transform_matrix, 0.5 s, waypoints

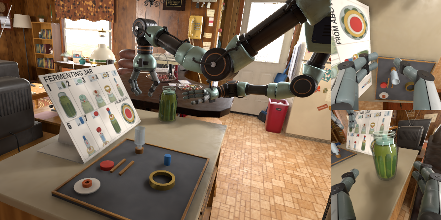R 586 -33 112, 60 76 -24, 78 -62 0, 115, tips 0 -67 146, 12 65 147, -12 65 147. L 604 279 189, -1 -1 -100, -94 -35 1, 32, tips 0 25 145, 12 -24 146, -12 -25 147. Base. Camera 6 908 399, 58 -75 -31, -78 -63 6
right matrix: 0.152 0.782 0.605 0.586 0.189 -0.624 0.759 -0.033 0.970 -0.001 -0.242 0.112; gripper: 0.115; thumb: 0.000 -0.067 0.146; index: 0.012 0.065 0.147; middle: -0.012 0.065 0.147
left matrix: 0.352 -0.936 -0.011 0.604 -0.936 -0.352 -0.010 0.279 0.006 0.014 -1.000 0.189; gripper: 0.032; thumb: 0.000 0.025 0.145; index: 0.012 -0.024 0.146; middle: -0.012 -0.025 0.147
base: 0.000 0.000 0.000

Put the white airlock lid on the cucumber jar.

right matrix: 0.152 0.781 0.605 0.587 0.190 -0.624 0.758 -0.032 0.970 0.000 -0.243 0.112; middle: -0.012 0.066 0.147
left matrix: 0.438 -0.899 -0.026 0.545 -0.899 -0.438 -0.003 0.453 -0.009 0.024 -1.000 0.138; gripper: 0.033; middle: -0.012 -0.024 0.147
